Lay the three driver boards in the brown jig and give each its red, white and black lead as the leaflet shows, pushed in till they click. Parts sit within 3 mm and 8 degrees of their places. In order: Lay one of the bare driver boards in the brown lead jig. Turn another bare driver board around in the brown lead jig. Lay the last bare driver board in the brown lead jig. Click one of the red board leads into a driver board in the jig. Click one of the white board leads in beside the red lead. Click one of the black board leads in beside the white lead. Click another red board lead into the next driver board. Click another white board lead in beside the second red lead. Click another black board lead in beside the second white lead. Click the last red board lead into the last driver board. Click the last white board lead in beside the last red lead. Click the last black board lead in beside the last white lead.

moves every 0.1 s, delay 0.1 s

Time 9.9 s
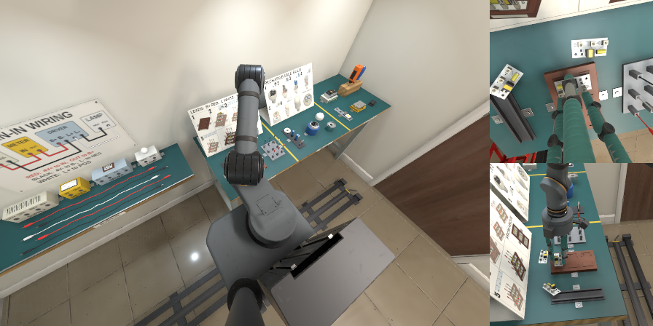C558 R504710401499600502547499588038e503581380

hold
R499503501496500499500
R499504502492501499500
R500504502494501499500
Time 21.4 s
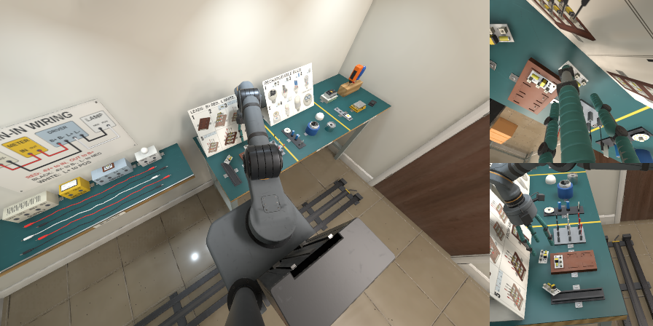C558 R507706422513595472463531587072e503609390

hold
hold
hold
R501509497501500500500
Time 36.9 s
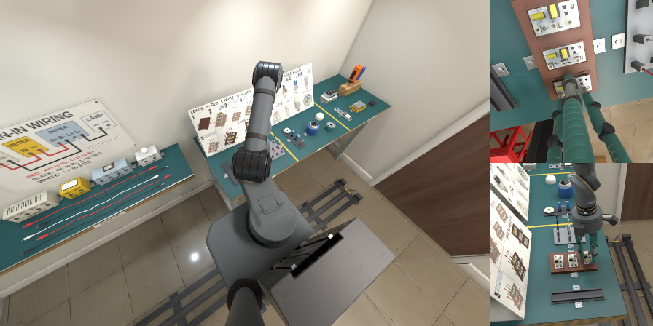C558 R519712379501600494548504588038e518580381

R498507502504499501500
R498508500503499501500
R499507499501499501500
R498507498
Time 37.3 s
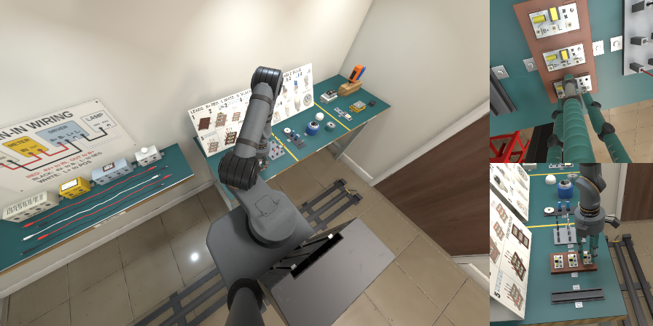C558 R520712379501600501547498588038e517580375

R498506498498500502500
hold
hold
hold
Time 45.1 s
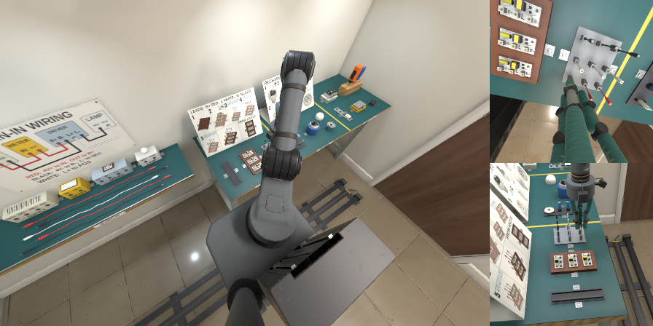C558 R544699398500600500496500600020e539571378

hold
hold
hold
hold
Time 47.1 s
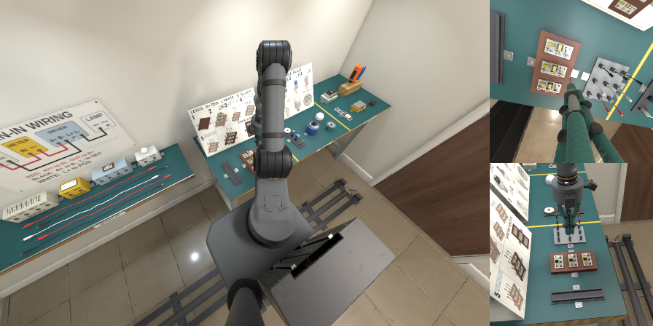C558 R517689398501600500496500600005e519562374

R461506500
R468506500
R480506500
R493505500
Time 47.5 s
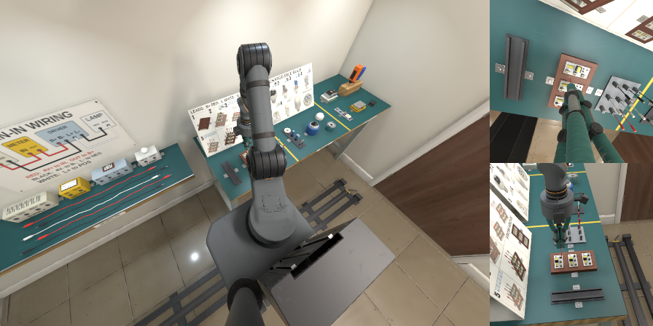C558 R501692398501600500496500600005e506564374

R499503500
hold
hold
R500501500
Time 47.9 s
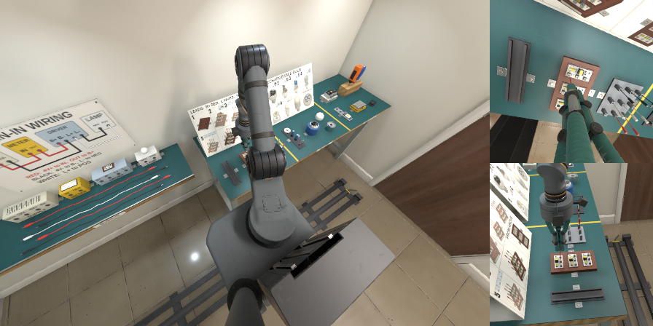C558 R500693398500600500496500600005e504565375

R499503500
R499504500
R499504499
R499505500
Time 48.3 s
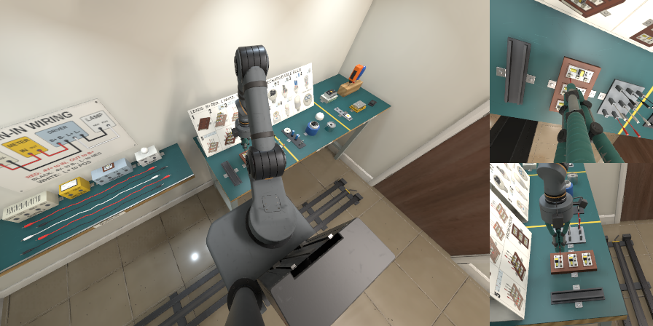C558 R500695398500600500496500600005e504566376

R500506500
R500507500
R500509500
R500510500
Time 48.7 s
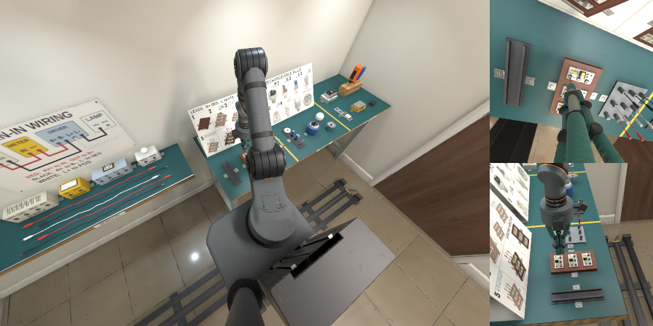C558 R500697398500600500496500600005e503568377

R500511500
hold
hold
R500504500
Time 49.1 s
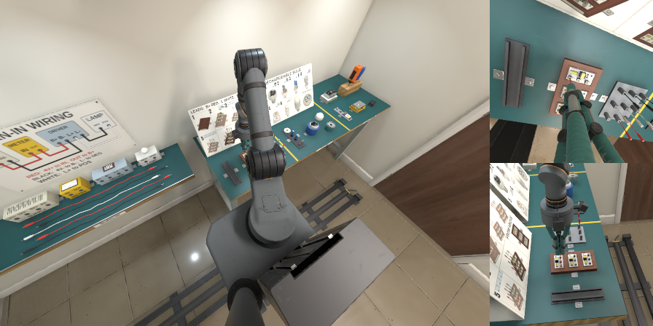C558 R500698398500600501496499600004e503569378

R500499500
R500499500
hold
hold
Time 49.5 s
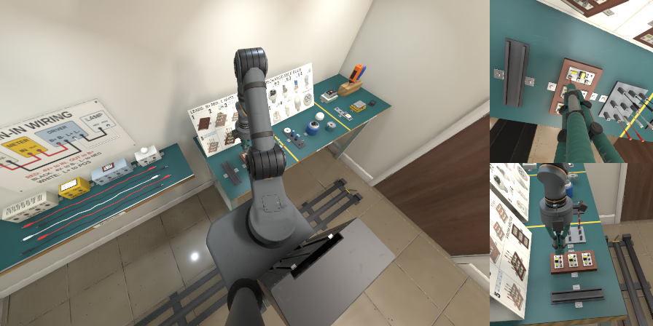C558 R500697397500600500496500600004e503568377

R500499500
hold
hold
R500501500
R500501500500500500510
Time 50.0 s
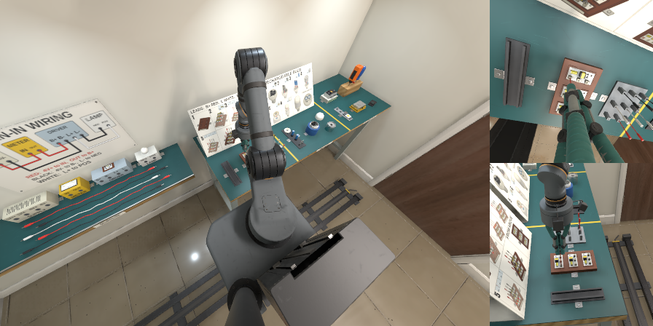C558 R500697397500600500496500600004e503568377

hold
hold
hold
hold
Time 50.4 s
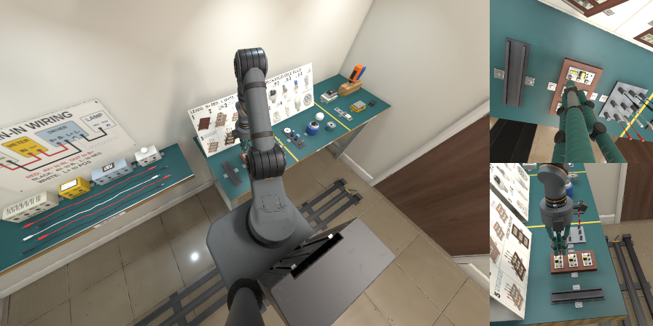C558 R500697397500600500496500600016e503569377

hold
R500489500
R502477501
R512472503
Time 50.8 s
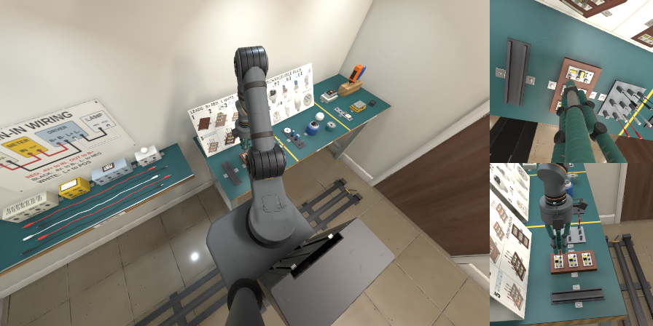C558 R500694397500600500496500600016e504567376

R524473506
R536479510
R545486512
R548495513
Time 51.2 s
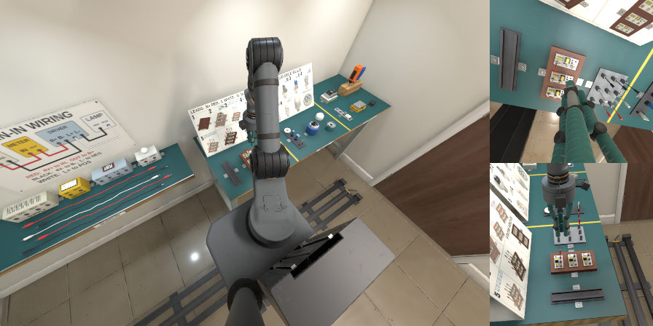C558 R512683401500600500496500600016e512559371

R548503513
R544514512
R538524510
R525530507
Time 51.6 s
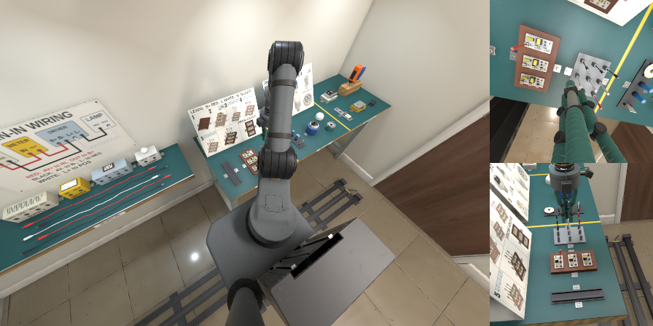C558 R532686406500600499496501600016e527562374

R512531503
R504524501
R501515500
R500507500
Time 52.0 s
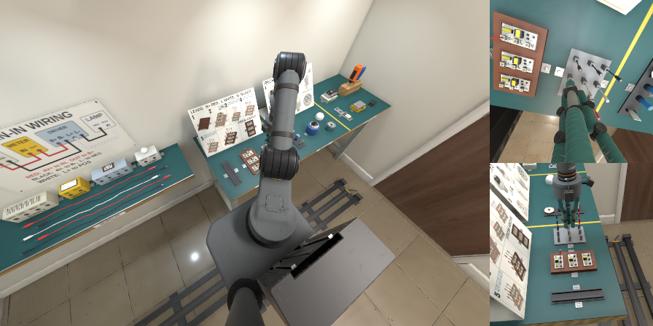C558 R538698407500600499496501600016e534572380

hold
hold
hold
R500500500500500500484
hold
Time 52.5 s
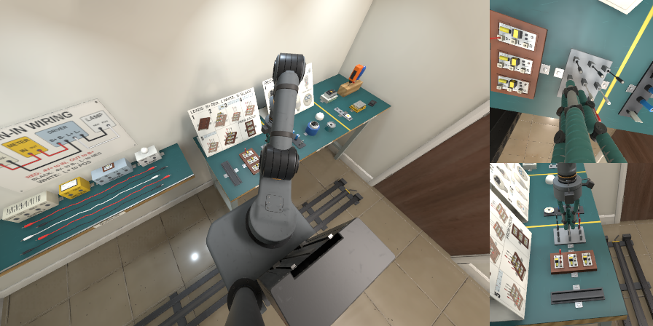C558 R538699407500600500496500600016e533573381

hold
hold
hold
hold
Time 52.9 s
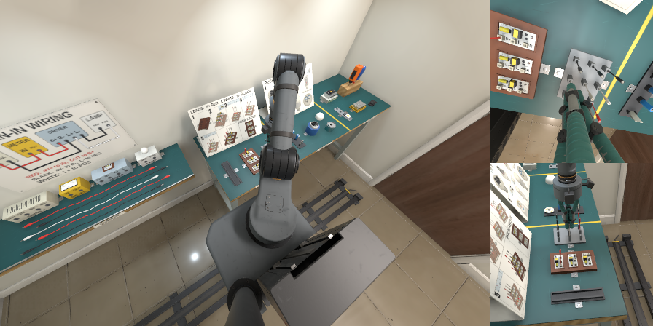C558 R538699407500600500496500600005e533573381

hold
R500500500
R500496500
R500489500
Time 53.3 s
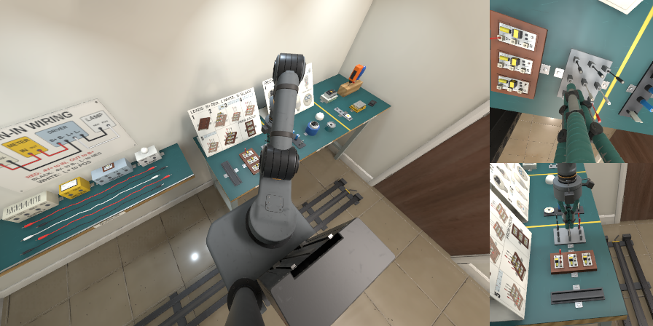C558 R538699407500600500496500600005e533573381

R500482500
R500477500
R492480498500500500500
R478488495
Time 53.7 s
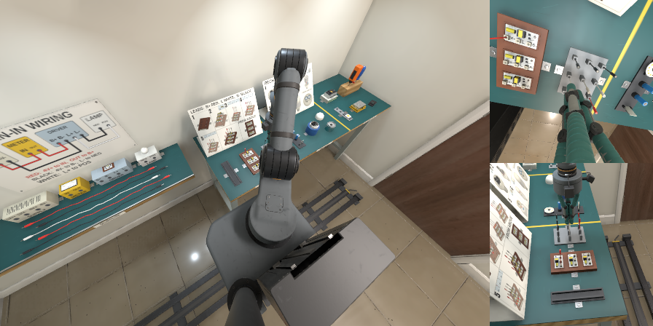C558 R538692408500600500496500600004e533568377

R465496493
R458501492
R456503491
R456504491
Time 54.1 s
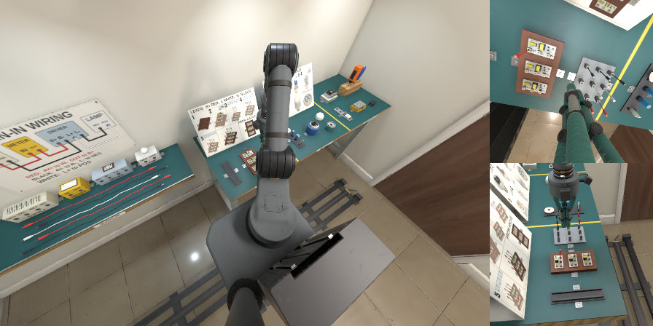C558 R524689405500600500496500600004e523564375

R461505491
R468507493
R479507495
R491506498
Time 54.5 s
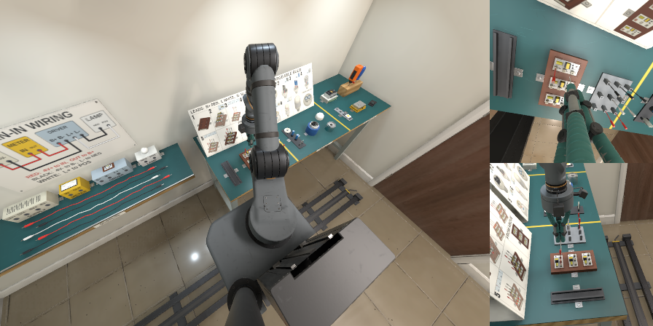C558 R507692401501600500496500600004e510565375

R498505500
hold
R501500500
hold
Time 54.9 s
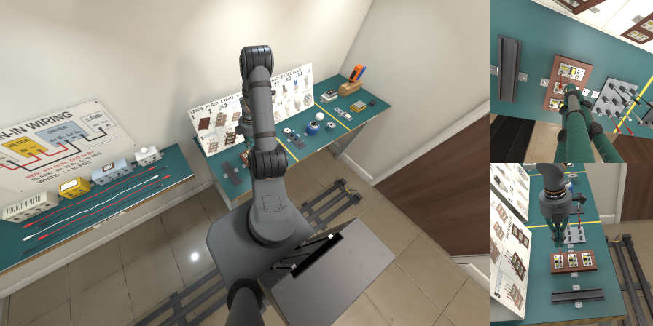C558 R504694401500600500496500600004e507566376

hold
hold
R500503500
R500507500
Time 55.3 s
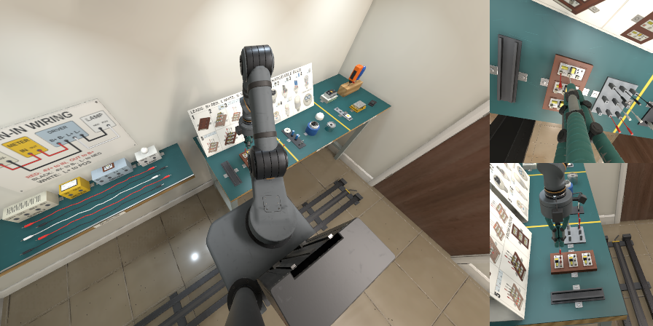C558 R504694400500600500496500600004e508566376

R500508500
R500508500
R500509500
R500510500
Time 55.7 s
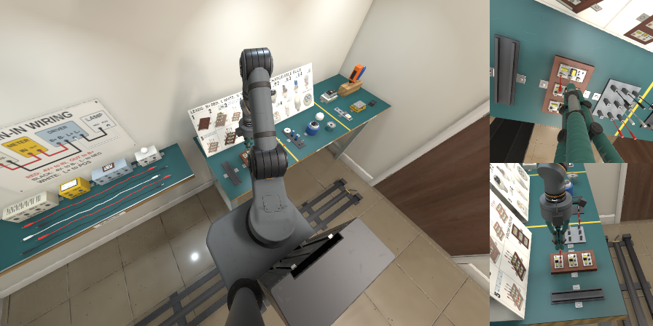C558 R504697401500600500496500600004e507569378

R500510499
hold
hold
R500504500
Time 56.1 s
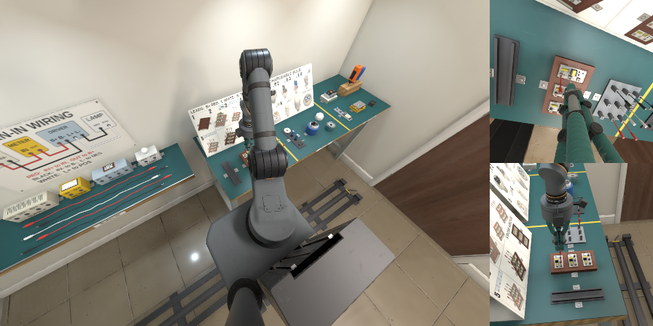C558 R504697401500600501496499600004e507569379

R500499500
hold
R500499500
hold
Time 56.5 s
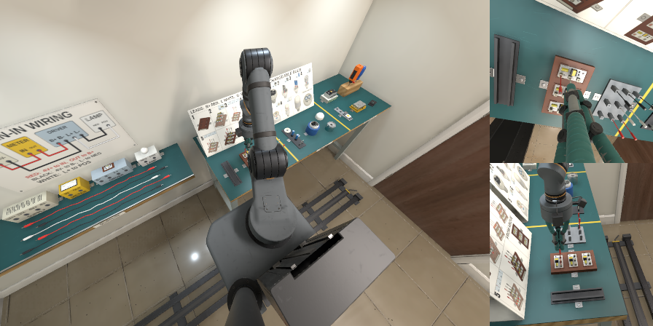C558 R504697400500600500496500600004e507569378

hold
hold
hold
R500501500500500500510
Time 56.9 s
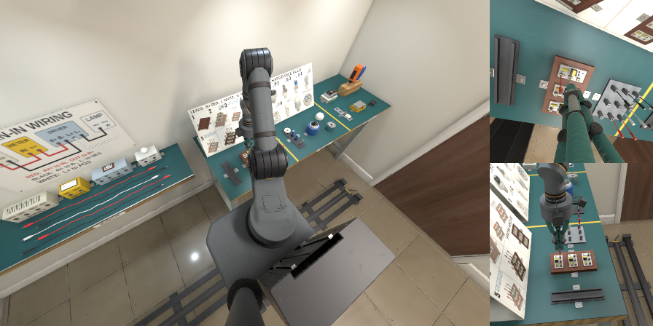C558 R504697400500600500496500600004e507569378

hold
hold
hold
hold
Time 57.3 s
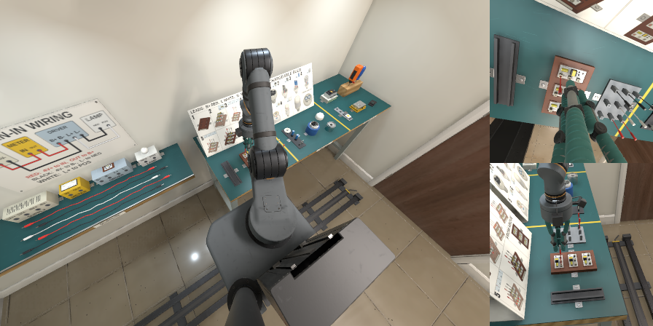C558 R504697401500600500496500600016e507569378

hold
R500489499
R501477500
R508472505
R517473510
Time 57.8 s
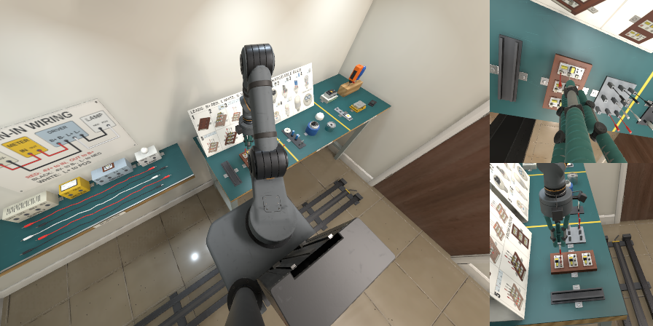C558 R505691401500600500496500600016e508565375

R526479517
R533486522
R537495524
R537505523
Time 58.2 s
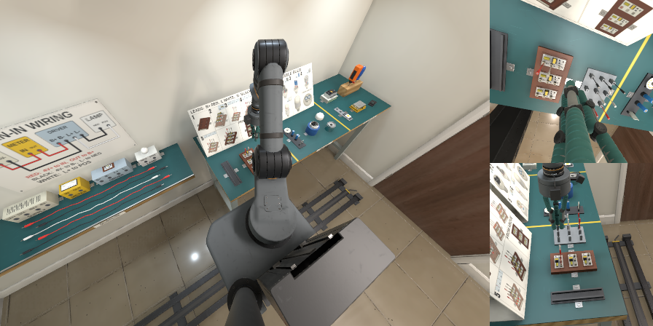C558 R517682408500600500496500600016e517561373

R533517520
R526527517
R516530511
R507528505
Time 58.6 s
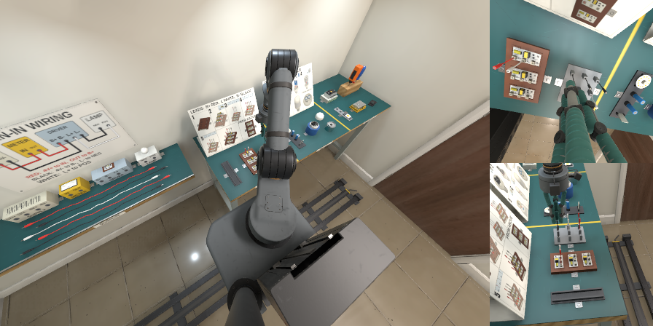C558 R530691416500600499496501600016e527570379

R502521501
R500514500
R499507500
hold
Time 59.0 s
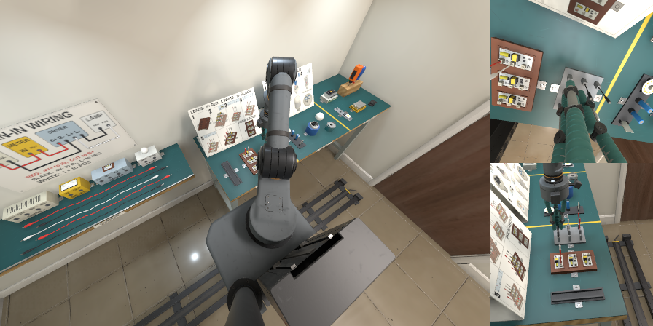C558 R532699417500600500496500600016e528577383

R500500500
R500500500
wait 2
R500500500500500500484
hold
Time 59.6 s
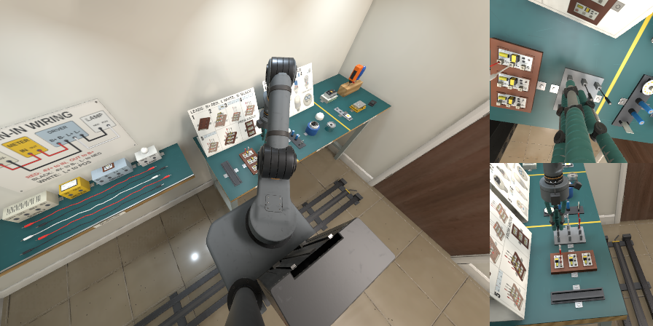C558 R531699417500600500496500600016e528577383

hold
hold
hold
hold
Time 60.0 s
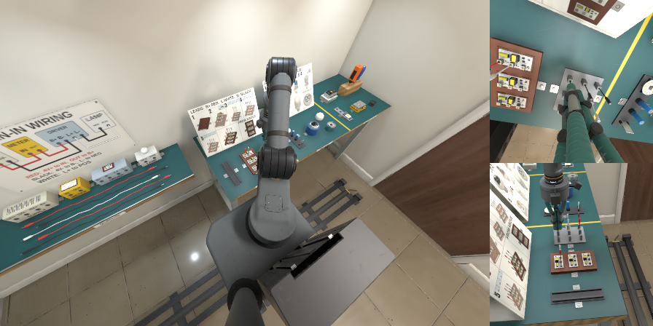C558 R532699417500600500496500600005e528577383

hold
hold
R500496500
R500489500
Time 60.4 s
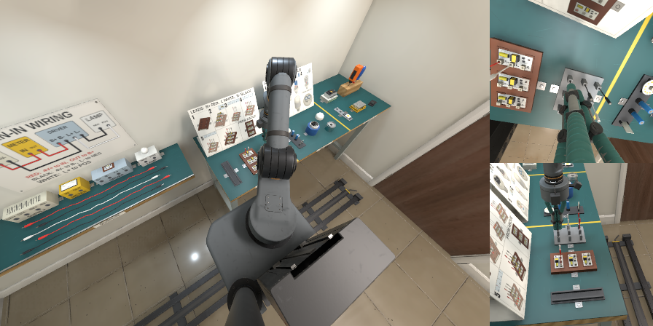C558 R531699417500600500496500600004e528577383

R500482500
R500477500
R492480495
R479488486
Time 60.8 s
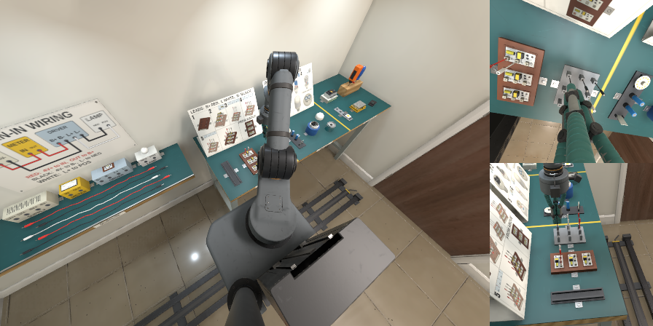C558 R531691417500600501496499600004e528572380

R467496480
R460502476
R463506476
R469508480
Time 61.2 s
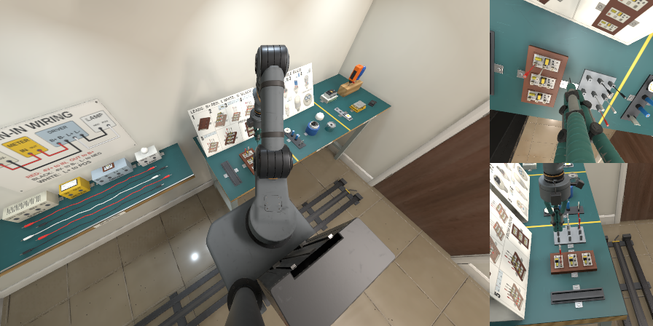C558 R517690408500600501496499600004e519566377

R480508487
R491507494
R498505499
hold
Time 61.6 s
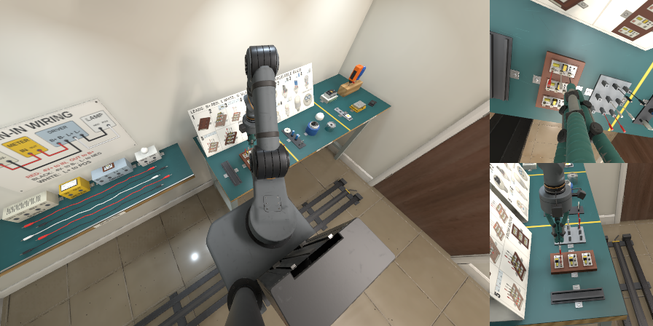C558 R509693403500600500496500600004e511566377

hold
hold
R501503499
R502507499
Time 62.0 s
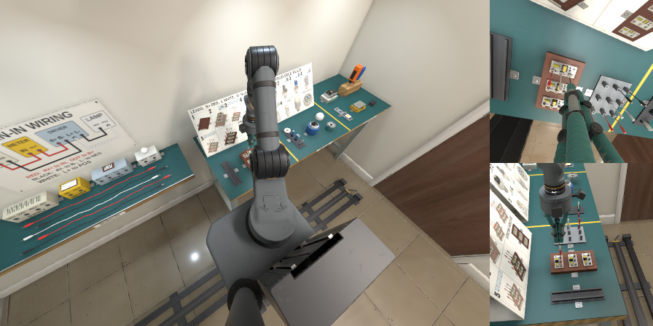C558 R509693403500600500496500600004e511567377

R502509500
R500508500
R500509500
R500510500
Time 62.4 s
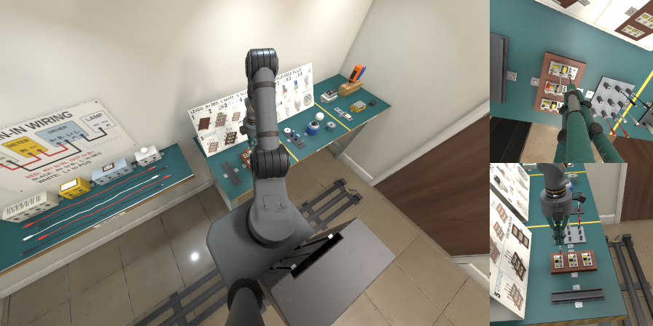C558 R509697403500600500496500600004e512569379

R500509500
hold
hold
R500503500
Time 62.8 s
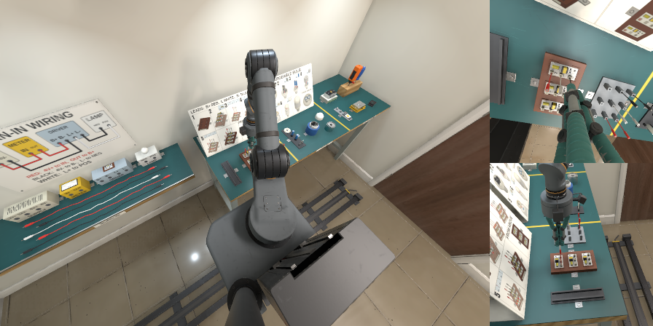C558 R509697404500600501496499600004e511570380

R500499500
hold
R500499500
hold
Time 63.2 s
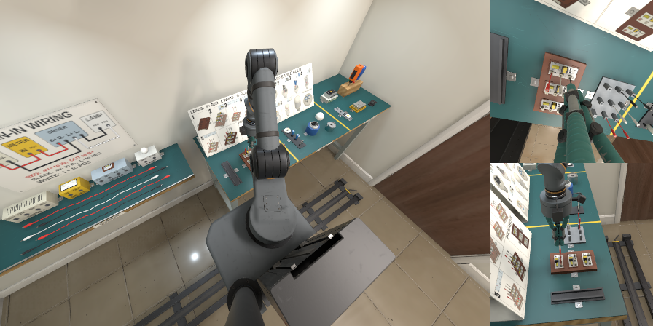C558 R509697403500600500496500600004e512570379

hold
hold
hold
R500501500500500500510
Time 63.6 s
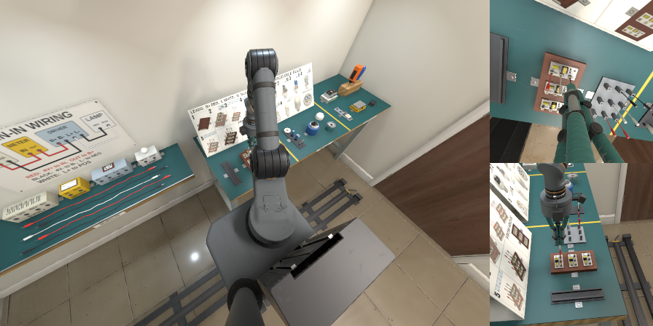C558 R509697403500600500496500600004e512570379

hold
hold
hold
hold
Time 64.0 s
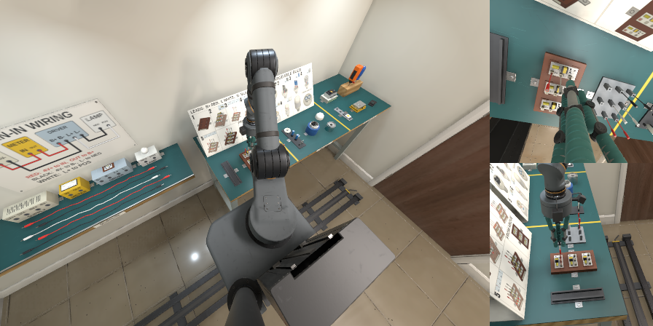C558 R509697403500600500496500600016e511570379

hold
R500488500
R502477500
R514472499
R528472499
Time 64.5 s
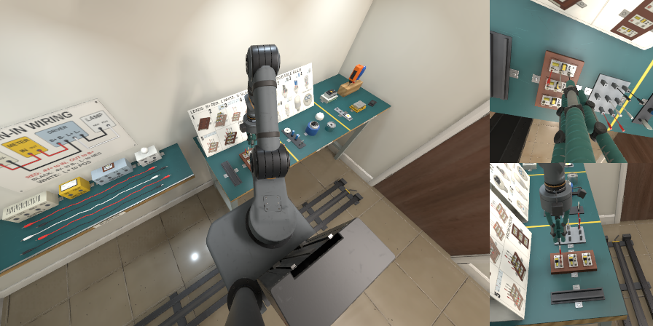C558 R510691403500600500496500600016e512566376

R541478500
R548487499
R551496499
R552503500
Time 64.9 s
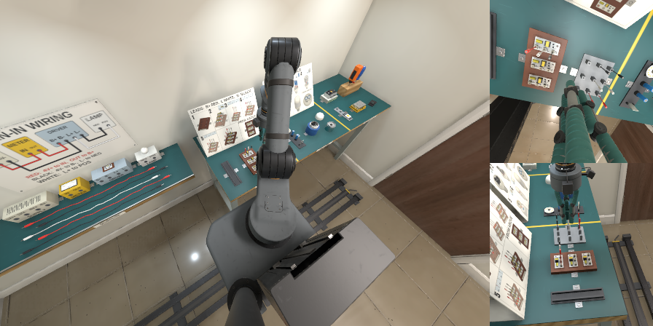C558 R529682403500600500496500600016e524559371

R549514500
R543524500
R528530500
R515531499
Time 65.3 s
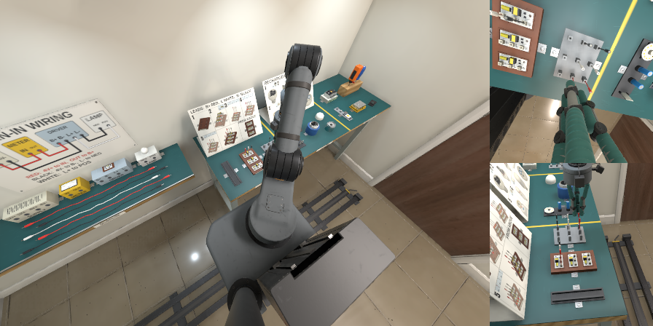C558 R549690403500600500496500600016e540564373

R505524500
R501516500
R499507500
hold
